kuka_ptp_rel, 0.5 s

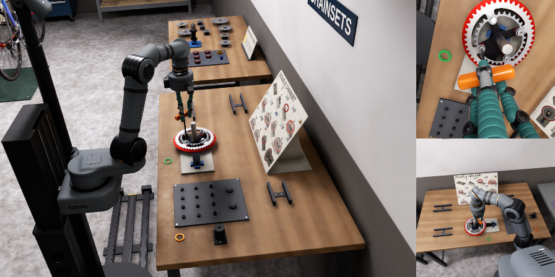R joints -6 -48 17 86 -27 93 -129, 422 301 189, 0 0 -100, 42 91 0, 27. Torso joints 718. Base. Camera 455 -1169 1070, 3 82 -57, 100 -8 -5

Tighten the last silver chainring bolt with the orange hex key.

PTP_REL {A1 -1.97, A2 2.27, A3 -1.70, A4 2.53, A5 0.52, A6 -1.42, A7 33.80}
GRIP(0.3)
